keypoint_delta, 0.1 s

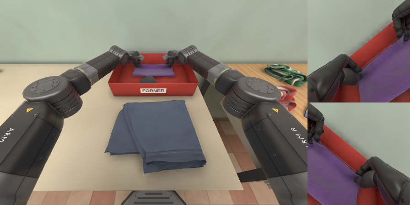R 100 356 648, -14 92 37, -19 -39 90, 0, tips 16 37 125, 21 52 126, 2 47 125, -13 47 122, -27 49 109. L -104 357 646, 13 92 37, -19 39 -90, 0, tips 15 -41 124, 21 -52 126, 4 -49 125, -13 -47 121, -28 -49 109. Base. Head 0 34. Camera 398, 0 75 66, 100 0 0

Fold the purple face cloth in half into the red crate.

R500498502500499506500498506t504536482i498478490m503491495r500501500l500501500 L500499501499499504501494512t505467482i498522490m501509495r500499500l500500500 B500500500 E500500
